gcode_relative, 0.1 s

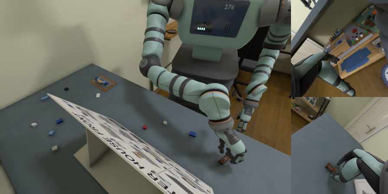R 492 141 828, 3 4 -100, 61 79 5, 15, tips 13 20 104, 13 59 105, 5 36 62. L 175 251 640, 0 0 -100, -100 0 0, 81, tips 13 10 103, 18 -89 104, 3 -90 105. Base. Camera 777 -2 1286, -66 -31 -68, -40 92 -4

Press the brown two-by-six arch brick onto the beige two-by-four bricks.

T1 G91 G1 X-0.1 Y0.7 Z-4.1 A0.0 B0.0 C0.0 S15.0
